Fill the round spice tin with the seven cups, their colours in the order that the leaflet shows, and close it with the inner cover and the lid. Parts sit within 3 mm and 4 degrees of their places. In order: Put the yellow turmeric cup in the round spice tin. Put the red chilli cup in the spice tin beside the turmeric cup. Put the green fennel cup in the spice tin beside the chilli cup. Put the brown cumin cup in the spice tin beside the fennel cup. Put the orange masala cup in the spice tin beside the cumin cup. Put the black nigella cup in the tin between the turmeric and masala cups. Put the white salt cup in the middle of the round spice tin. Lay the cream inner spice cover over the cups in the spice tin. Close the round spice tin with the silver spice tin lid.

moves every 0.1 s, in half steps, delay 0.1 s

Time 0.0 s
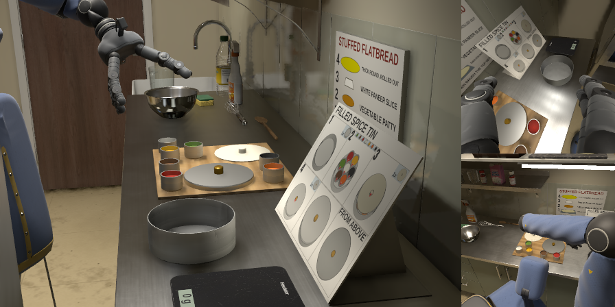C518 R456564580559562449422529445152t500408677i515590678m485590678e350475539

R500498503
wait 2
R497500502e508492501
Re511484502
Re514480502
Re516480501
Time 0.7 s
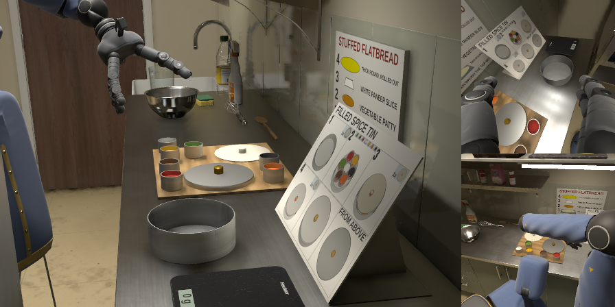C518 R456564580559562448422529445152t500408677i515590678m485590678e352472539

Re518478501
R500500503e520474503
Re521472504
Re524470505
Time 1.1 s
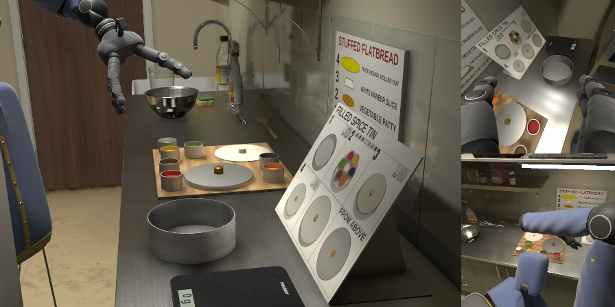C518 R456564580559562448422529445152t500408677i515590678m485590678e356466540

Re525468503
R500498503e525468506
Re525468506
Re526468505
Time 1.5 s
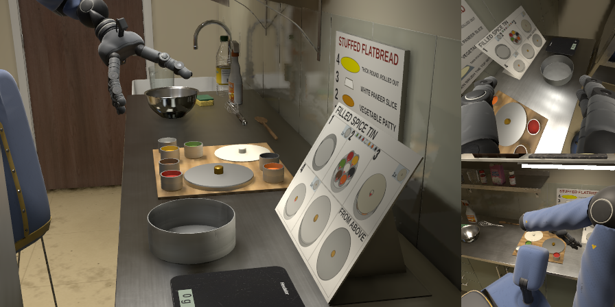C518 R456564580559562448422529445152t500408677i515590678m485590678e361459541

Re528468507
Re526470508
Re526472508
Re526472508
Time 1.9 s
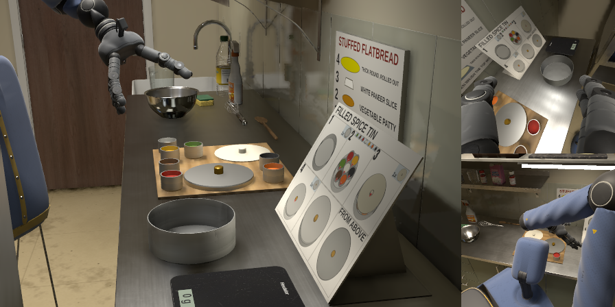C518 R456564580559562448422529445152t500408677i515590678m485590678e366452543

R498496501e524472509
Re523476507
Re520480507
Re516484505
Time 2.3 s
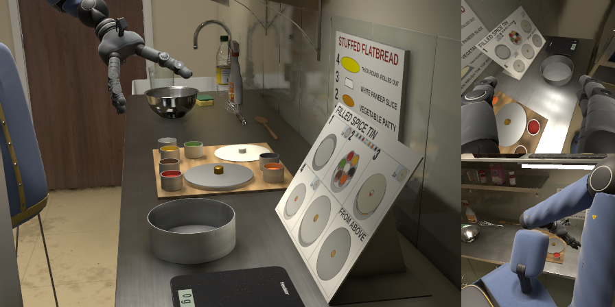C518 R456564580559562448422529445152t500408677i515590678m485590678e371446545

Re514488505
hold
R500496503e508494501
Re506496501
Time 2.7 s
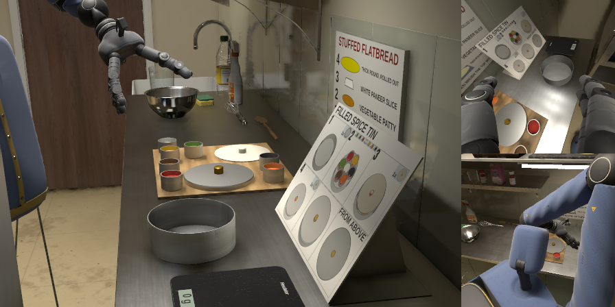C518 R456564580559562448422529445152t500408677i515590678m485590678e373444546

R497496502
R497498502
hold
hold
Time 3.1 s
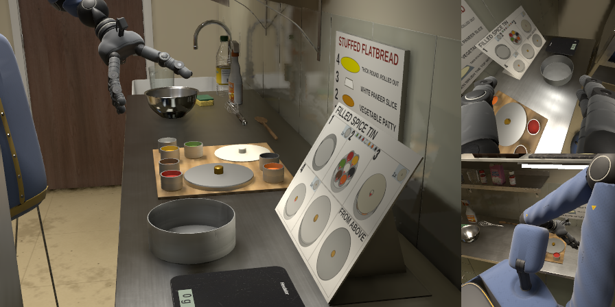C518 R456564580559562449422529445152t500408677i515590678m485590678e373444546

hold
B497504507
B488511521
B479520538
B472527551
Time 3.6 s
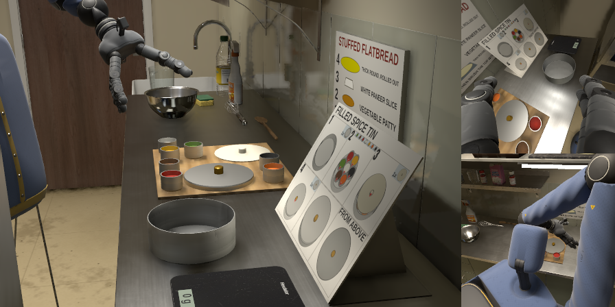C518 R456564590561563452424529442152t500408677i515590678m485590678e373443557

B467530559
B467530560
B471528553
B477522541
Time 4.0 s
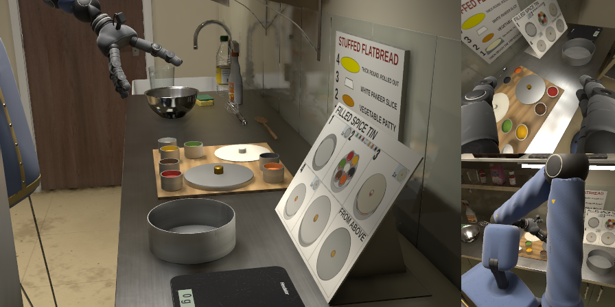C518 R446563633569562462436528429152t500408677i515590678m485590678e372443584

B486513525
hold
hold
hold
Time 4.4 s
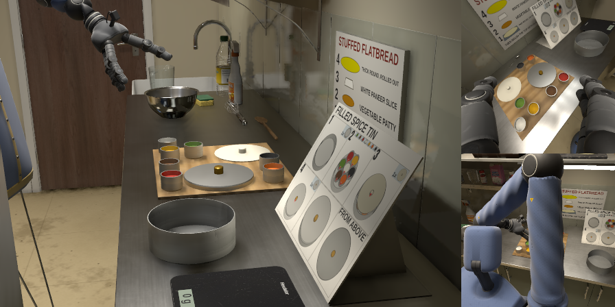C518 R442564647571562467440528425152t500408677i515590678m485590678e371444590

hold
hold
hold
hold
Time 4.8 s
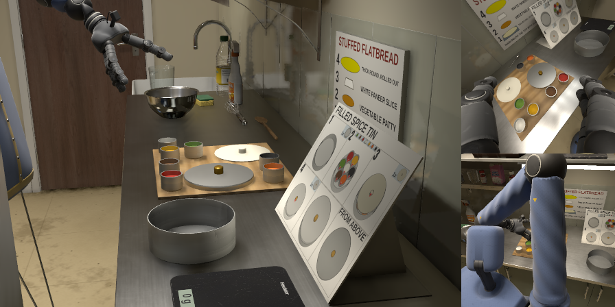C518 R442564646571562467440529425152t500408677i515590678m485590678e371443590

hold
R500504503512506499500t500507500i500493500m500493500e487494500
R499510506523514497500t500512500i500488500m500488500e478490497
R499512506529520495500t500511500i500489500m500489500e497498487
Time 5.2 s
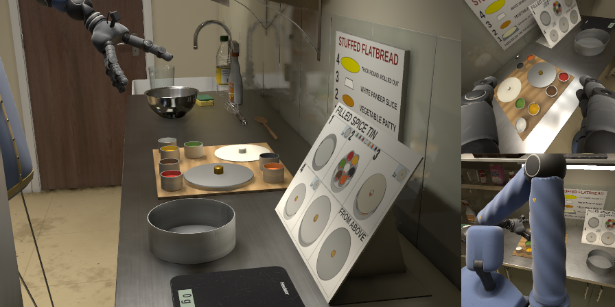C518 R442565646570564468438534429150t500413677i515585679m485585679e368442590

R502514506532522496500t500509499i500490499m500490499e523506475
R505516506533522497500t500507499i500489499m500489499e536510468
R505518506534524499500t500506500i500489500m500489500e539512465
R502516506534524499500t500506500i500488500m500488500e537512466
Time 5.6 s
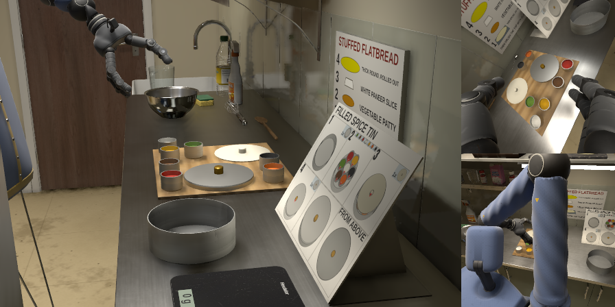C518 R443569648567569473428550452122t500425676i515570678m485570678e374444585

R500516507533524497500t500507500i500488500m500488500e536514468
R500516507533526497500t500508500i500488500m500488500e536516468
R503516508533526500500t500508500i500488500m500488500e536516468
R503516508531526501500t500509500i500488500m500488500
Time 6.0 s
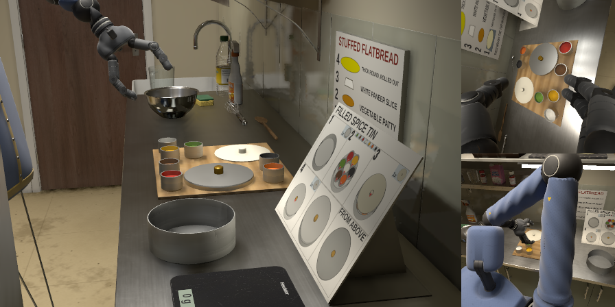C518 R444573649563575479422560482100t500434677i515556678m485556678e381447578

R503518508531526501500t500509500i500488500m500488500
R503516508531526501500t500510500i500488500m500488500
R502516506531528501500t500510500i500488500m500488500
R502516506531528501500t500510500i500488500m500488500
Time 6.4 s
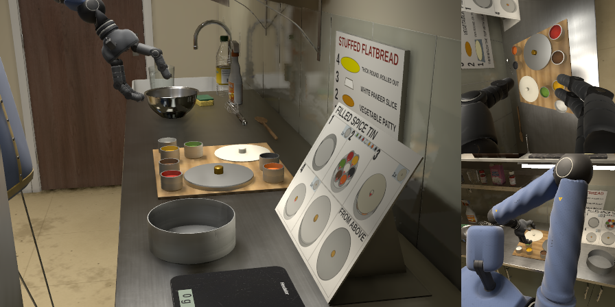C518 R445577650558580485421560513074t500445677i515541678m485541678e389451571

R503518508530528503500t500512500i500488500m500488500
R503518508528528504500t500512500i500488500m500488500e531522471
R503516508528528504500t500512500i500489500m500489500
R500516507528530504500t500512500i500495500m500495500
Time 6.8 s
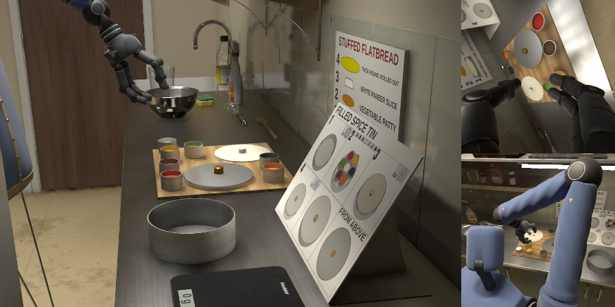C518 R446582651553584491426551544045t500459677i515527678m485527678e396456565

R502516506528530504500t500512500i500496500m500496500
R503516508528530507500t500512500
R503518508528530507500t500503499i500496499m500496499
R502518509526530508500t500510496i500490497m500490497e531528469
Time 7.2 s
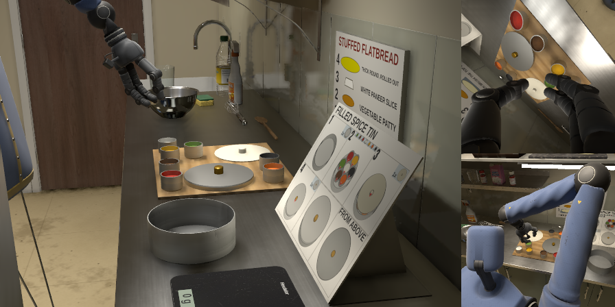C518 R447586653548588498438536570025t500474677i515522678m485522678e404462558

R502516509526530508500t500503499i500498499m500498499e529528468
R503518508526532508500t500511497i500494498m500494498e532532466
R503518508524532509500t500498502i500505502m500505502
R503518508524532509500t500501500i500499500m500500501
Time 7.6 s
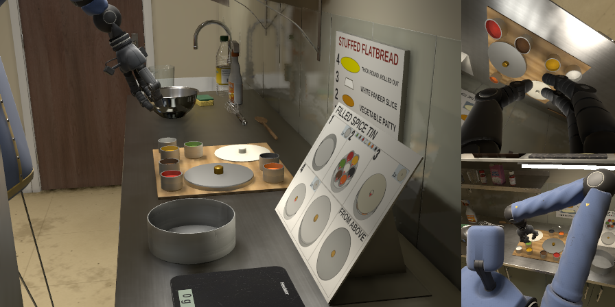C518 R447590654543590504456516588011t500482674i515516676m485516676e410468552

R503518508524532509500t500496503i500505502m500505502
R502520506523532510500
R502520506524532512500t500498501
R503520508523532513500e529540465
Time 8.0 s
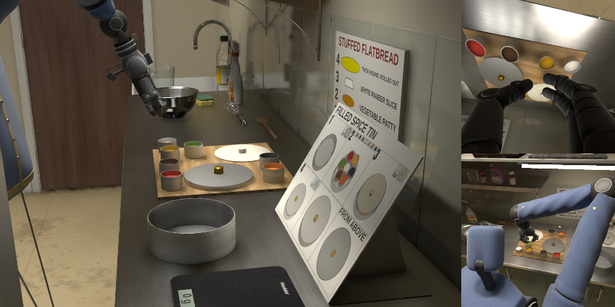C518 R448595655537592511480497598019t500478677i515520678m485520678e417476545

R503522508523532513500e527538469
R503522508521532511500
R503522508521532514500
R503524508521534514500
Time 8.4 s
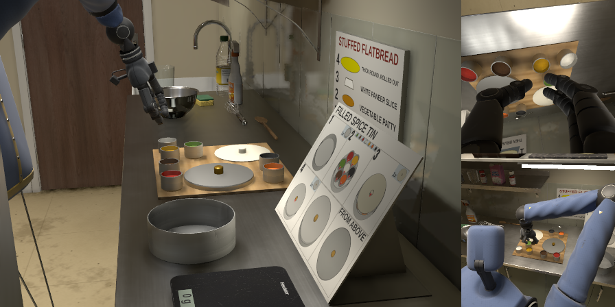C518 R449600657531593518506479598020t500477676i515521678m485521678e423485539

R503524508521534514500
R503526508519532515500
R503530508518532517500e535568463
R503536508518532517500e536574468
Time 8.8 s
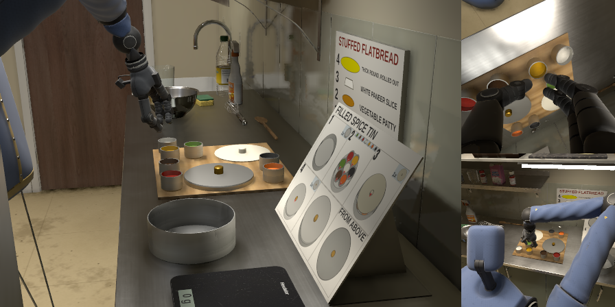C518 R450607658525594525534468588020t500477676i515521678m485521678e430497533

R503542508517530515500
R499542506511520512500
R498536504505508504500
R497520502
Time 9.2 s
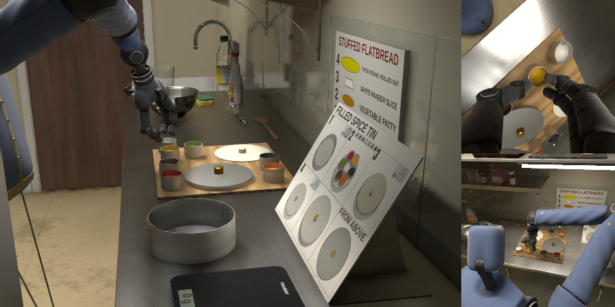C518 R451616659521593530553464576020t500477676i515521678m485521678e435508530

R497506502500500500500
hold
hold
hold
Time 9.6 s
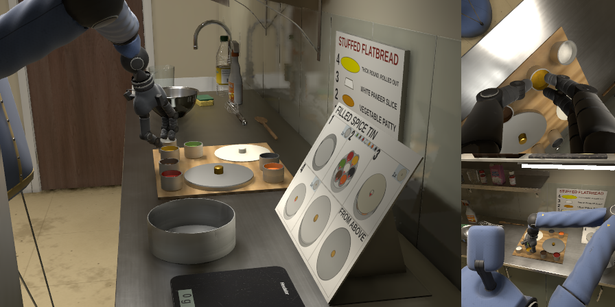C518 R451618659521593530554463576020t500477676i515521678m485521678e435509530

hold
R498496504
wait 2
R498498504
hold
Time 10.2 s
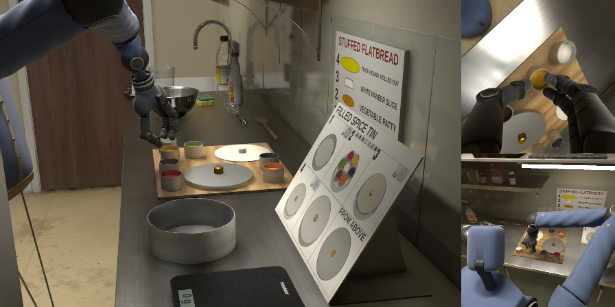C518 R451618659521593530554463576020t500477676i515521678m485521678e435509530

R498500501
R500508497
R502516496
R502522499
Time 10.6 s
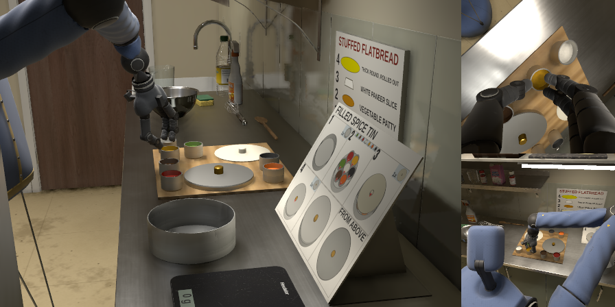C518 R451620658521593530554463576020t500477676i515521678m485521678e436510529

R498524501e507514500
R498522504
R498518504
R498512501
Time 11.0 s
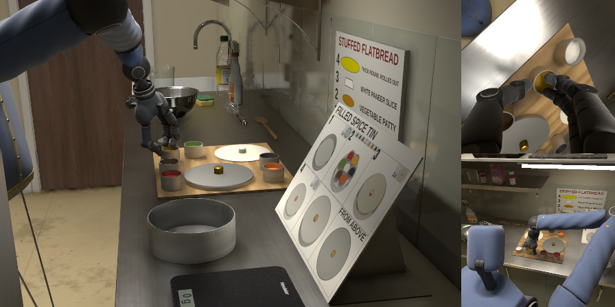C518 R451625659521593530554464576020t500477676i515521678m485521678e438513530

R498506501
hold
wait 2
Rt500505500i500495500m500495500
hold
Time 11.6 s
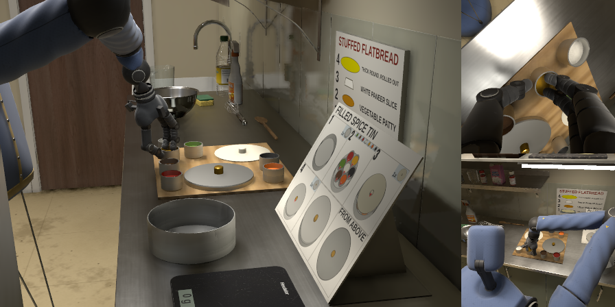C518 R451626658521593530554463576020t500478676i515521678m485521678e438514530

Rt500505500i500494500m500494500
Rt500505500i500494500m500494500
Rt500502500i500494500m500494500
Rt500502499i500498499m500498499
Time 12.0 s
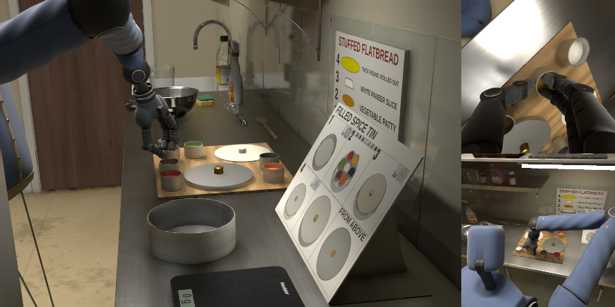C518 R451626658521593530554463576009t500482677i515514679m485514679e438514530

Rt500507497i500495497m500495497
Rt500512495i500493496m500493496
R498492501t500512495i500492496m500492496
R498478501t500512495i500492497m500492497
R498456501500502500500
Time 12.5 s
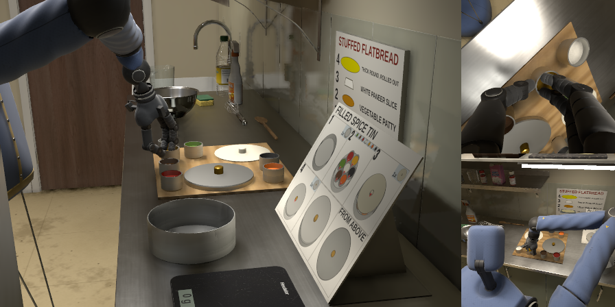C518 R451625658521593530554463576007t500484676i515513678m485513677e437513530

R499432496e475462484
R505424476500506500500e466456465
R511430449500514500500e460464445
R519450423500520500500e460482428
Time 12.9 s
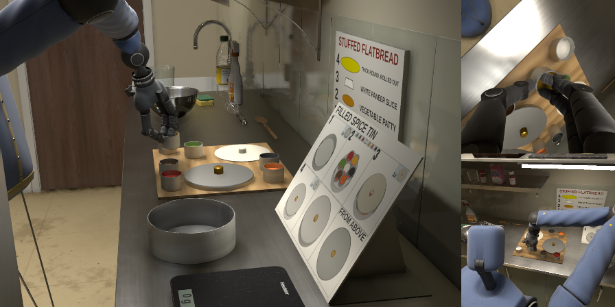C518 R453611654522593529557463574006t500484676i515514678m485513678e430503523

R525472411500522500500e462496424
R526488405498524501500e465502424
R526494405498526501500e466508425
R524496406499526498500e464510427
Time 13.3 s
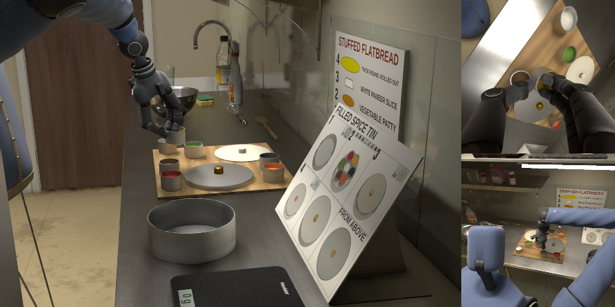C518 R458605633527593525569463562006t500484676i515514678m485513678e422503505

R523498405499524498500e461512429
R524498403497524500500e461512432
R527498404497526500500e461514436
R527496407500526500500e460514440
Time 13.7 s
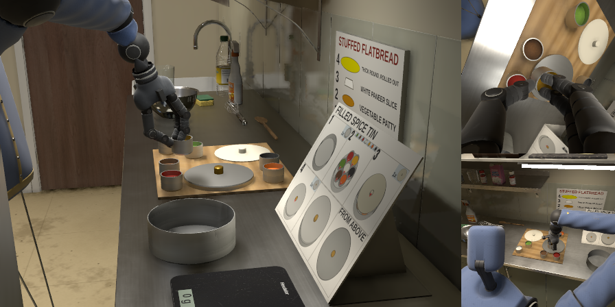C518 R465606611531593519580463548006t500484676i515514678m485513678e413505490

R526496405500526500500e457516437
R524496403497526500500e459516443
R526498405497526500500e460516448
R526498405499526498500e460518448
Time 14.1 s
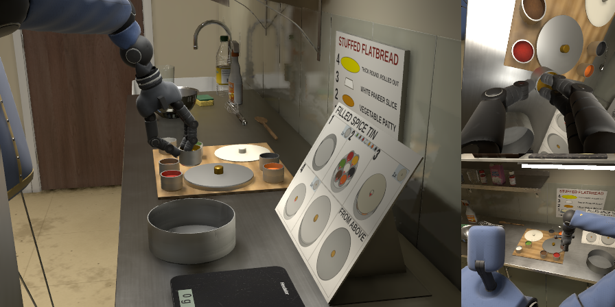C518 R471605589534593513588464532006t500484676i515514678m485513678e403508477

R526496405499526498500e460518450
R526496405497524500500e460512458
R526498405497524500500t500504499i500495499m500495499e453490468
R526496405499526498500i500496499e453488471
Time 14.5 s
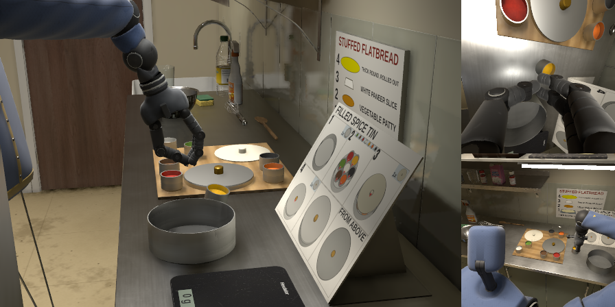C518 R477606566536593506592464514000t500493672i515507675m485507675e393509468

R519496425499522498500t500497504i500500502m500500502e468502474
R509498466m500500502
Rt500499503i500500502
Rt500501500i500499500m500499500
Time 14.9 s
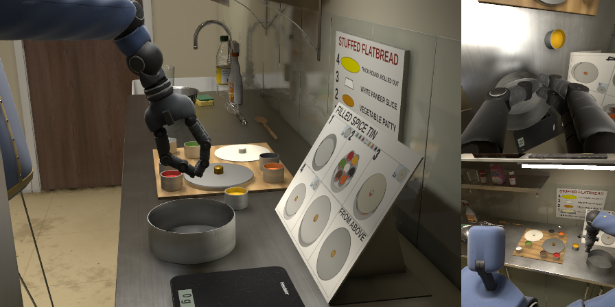C518 R481606553537593502593463503000t500491676i515507677m485507678e389509465

R498496504500500500500t500506497i500495498m500495498
R504498512500500497500t500503498i500498499m500498499
R514504525499500496500t500494500i500506500m500506500
R528510544500498493500t500487501i500513501m500514501
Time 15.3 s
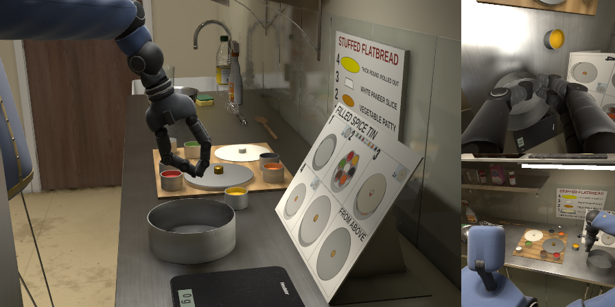C518 R482606555538593502592462503000t500492675i515506677m485506677e391509466

R540512562500496490500t500486501i500514501m500514501e548502539
R547516575e561500554
R548522579498498501500e571504564
R543534570499498506500e569514561
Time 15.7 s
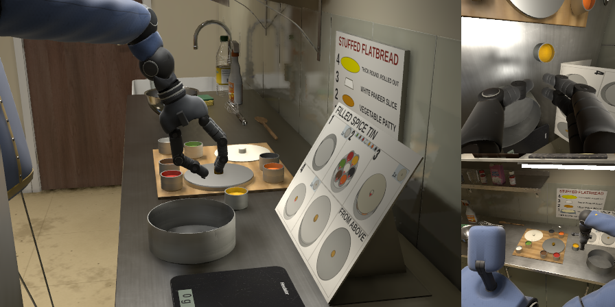C518 R492610568541591502591459505019t500478676i515520678m485520678e405508479

R535546556500498507500m500501500e559522548
R521546534501498504500e541526527
R508538514
R498520504
